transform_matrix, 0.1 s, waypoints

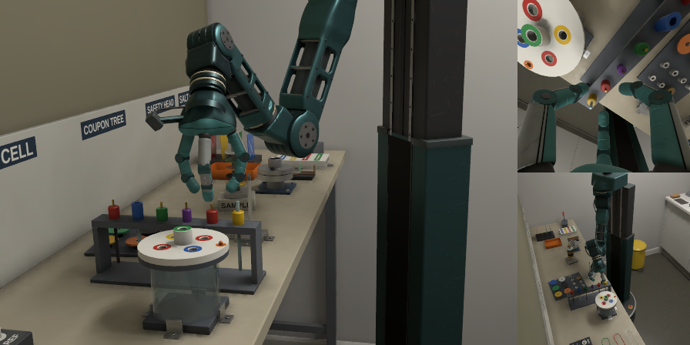R 400 235 172, 0 0 -100, -31 -95 0, 54, tips 0 -35 153, 30 18 152, -30 18 152. Base. Camera 556 1210 423, -23 -95 -23, -97 25 -3
matrix: 0.952 -0.307 0.002 0.400 -0.307 -0.952 0.002 0.235 0.001 -0.002 -1.000 0.172; gripper: 0.054; thumb: 0.000 -0.035 0.153; index: 0.030 0.018 0.152; middle: -0.030 0.018 0.152
base: 0.000 0.000 0.000

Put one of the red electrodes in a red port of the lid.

matrix: 0.952 -0.305 0.002 0.400 -0.305 -0.952 0.001 0.230 0.002 -0.001 -1.000 0.136; gripper: 0.027; thumb: 0.000 -0.019 0.153; index: 0.019 0.011 0.152; middle: -0.019 0.011 0.152
